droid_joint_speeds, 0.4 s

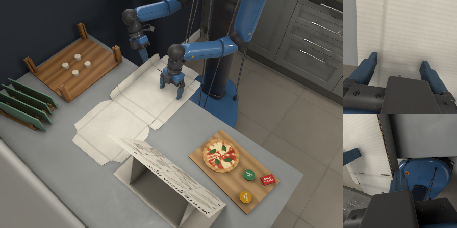R joints 11 -15 118 31 -100 -3, 364 -156 41, 13 49 -86, 2 -87 -49, 0. L joints -27 -2 107 -5 -95 26, 424 60 17, 18 0 -98, -1 -100 0, 94. Torso joints 712. Base. Camera 1082 636 1109, -42 -37 -83, -65 76 -1

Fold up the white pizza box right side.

[-0.74, 0.01, 0.10, -0.70, 0.10, 0.54, 1.00, 0.00, 0.00, 0.00, 0.00, 0.00, 0.00, 0.00, 0.000, 0.000, 0.000, 0.000]
